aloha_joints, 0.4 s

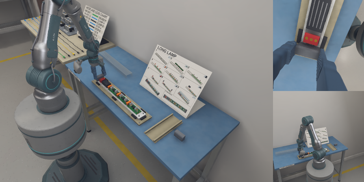R joints -17 23 136 0 21 -70, 381 109 52, 0 0 -100, -100 5 0, 55. Torso joints 200. Base. Camera -175 -889 853, 53 56 -64, 73 -68 1
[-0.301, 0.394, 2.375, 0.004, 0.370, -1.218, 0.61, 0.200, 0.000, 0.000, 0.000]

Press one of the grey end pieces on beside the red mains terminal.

[-0.301, 0.387, 2.367, 0.000, 0.394, -1.217, 0.50, 0.200, 0.000, 0.000, 0.000]
